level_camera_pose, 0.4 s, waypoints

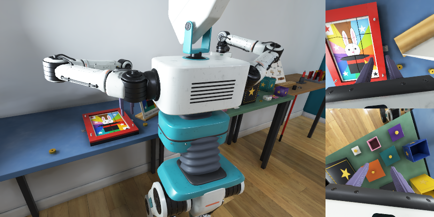R 378 295 1171, 0 100 0, -99 0 10, 74. L -186 433 879, 0 100 1, 88 0 48, 41. Base. Camera 1323, 1 42 91, 100 -3 0
R594574543500600500401500510074 L454608470500600501588500548041 B500500500

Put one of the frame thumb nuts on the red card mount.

L454608470500600500588500547041 B500500506
